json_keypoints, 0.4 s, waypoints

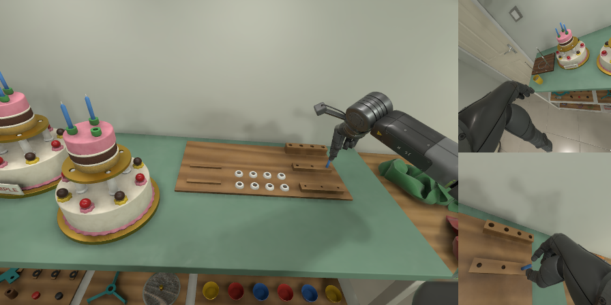R 401 -673 78, 0 0 -100, 54 -84 0, 8, tips 15 30 125, 15 63 126, 6 43 74, -10 40 66, -21 39 60. L 461 371 356, 0 0 -100, -100 0 0, 96, tips 15 12 123, 21 -106 124, 4 -106 125, -13 -107 122, -28 -104 102. Base. Head -35 30. Camera 139 -53 475, 63 -50 -59, -57 -82 8
{"right": {"points": [400.9, -673.3, 198.1, 393.2, -661.0, 78.2, 408.3, -684.5, 78.1], "thumb": [15.4, 30.4, 124.7], "index": [15.3, 63.5, 125.8], "middle": [6.5, 43.1, 74.1], "ring": [-9.6, 39.8, 66.3], "little": [-20.9, 39.0, 59.6]}, "left": {"points": [461.3, 371.2, 476.4, 403.1, 371.1, 356.5, 519.1, 371.1, 356.3], "thumb": [15.0, 12.0, 123.1], "index": [21.1, -105.7, 124.2], "middle": [4.0, -106.2, 125.3], "ring": [-12.5, -106.9, 121.5], "little": [-28.1, -104.4, 102.2]}, "base": [0.0, 0.0, 0.000], "head": [-0.608, 0.519]}

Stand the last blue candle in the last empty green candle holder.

{"right": {"points": [399.9, -673.4, 181.4, 394.5, -664.5, 61.4, 405.3, -681.3, 61.3], "thumb": [14.5, 37.3, 124.5], "index": [15.8, 56.2, 125.5], "middle": [6.2, 43.2, 73.7], "ring": [-9.6, 40.8, 66.3], "little": [-21.5, 38.8, 59.0]}, "left": {"points": [461.2, 370.8, 476.5, 403.0, 370.8, 356.6, 519.0, 370.8, 356.5]}, "base": [-0.2, -0.1, 0.000]}
